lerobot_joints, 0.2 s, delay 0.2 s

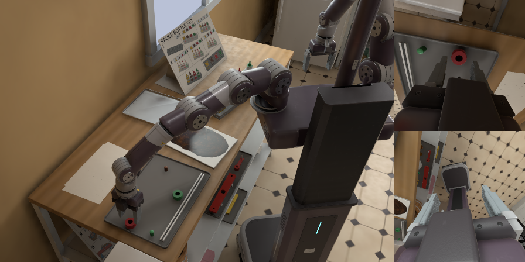R joints -18 13 11 128 0 28 17, 333 -100 262, 0 0 -100, 0 -100 0, 94. L joints 114 83 11 31 -3 53 35, -183 710 53, -6 4 -100, 54 84 0, 52. Torso joints 878. Base. Camera -969 575 1165, 73 -9 -68, -12 -99 0
{"right_j1.pos": -17.5, "right_j2.pos": 12.6, "right_j3.pos": 10.9, "right_j4.pos": 128.4, "right_j5.pos": 0.1, "right_j6.pos": 28.1, "right_j7.pos": 17.4, "right_grip.pos": 100, "left_j1.pos": 114.3, "left_j2.pos": 82.5, "left_j3.pos": 10.6, "left_j4.pos": 30.6, "left_j5.pos": -2.6, "left_j6.pos": 52.7, "left_j7.pos": 34.7, "left_grip.pos": 55, "t1.pos": 878.0, "forward.pos": 0.0, "left.pos": 0.0, "turn_left.pos": 0.0}

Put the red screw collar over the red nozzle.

{"right_j1.pos": -17.7, "right_j2.pos": 13.0, "right_j3.pos": 10.3, "right_j4.pos": 128.7, "right_j5.pos": 0.0, "right_j6.pos": 28.1, "right_j7.pos": 17.7, "right_grip.pos": 100, "left_j1.pos": 114.5, "left_j2.pos": 87.9, "left_j3.pos": 5.7, "left_j4.pos": 29.2, "left_j5.pos": -2.0, "left_j6.pos": 53.9, "left_j7.pos": 34.1, "left_grip.pos": 55, "t1.pos": 878.0, "forward.pos": 0.1, "left.pos": 0.1, "turn_left.pos": 0.0}
